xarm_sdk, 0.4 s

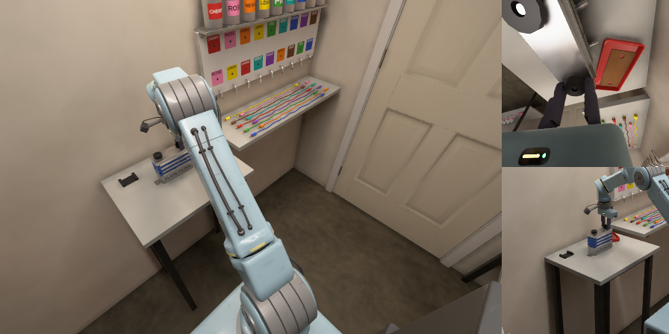R 667 -147 119, 0 0 -100, 99 -16 0, 28. Base. Camera -1 127 635, 52 -50 -69, -70 -72 0
arm.set_servo_cartesian([666.6, -146.5, 119.5, 179.8, -0.1, 80.8])
arm.set_gripper_position(334)
base.move(0.0, 0.0, 0.0)

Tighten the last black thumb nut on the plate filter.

arm.set_servo_cartesian([658.5, -154.7, 118.9, 180.2, -0.2, 27.0])
arm.set_gripper_position(0)
base.move(0.1, 0.0, 0.0)
